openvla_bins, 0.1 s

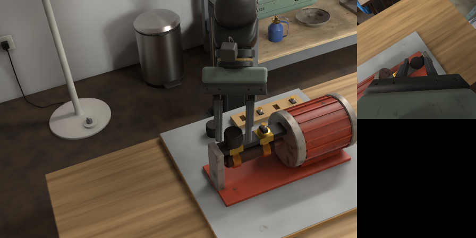R 99 29 827, -1 100 10, -99 -2 15, 41. Camera 706, -8 -75 -65

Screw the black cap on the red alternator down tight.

129 128 127 125 100 104 95
